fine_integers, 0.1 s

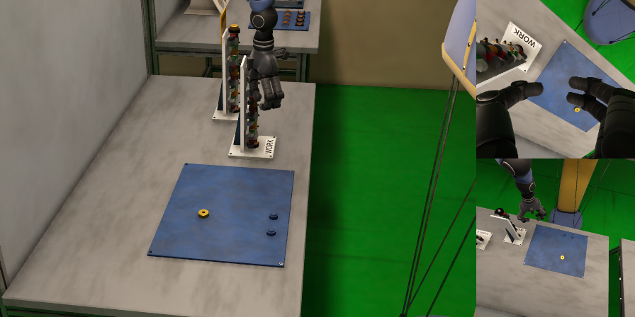R 614 -324 244, 0 -1 -100, -43 90 0, 40, tips 0 -32 158, 15 30 160, -15 30 160. Base. Camera 666 1321 1022, 1 -86 -51, -100 -1 0
61403,-32432,24351,6862,-30613,91,4004,0,-3215,15841,1517,3048,15966,-1517,3030,15974,0,0,0

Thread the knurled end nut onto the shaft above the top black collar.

63738,-28653,21660,9278,-30053,38,3987,0,-3239,15850,1517,3110,15938,-1517,3098,15947,12,6,-1
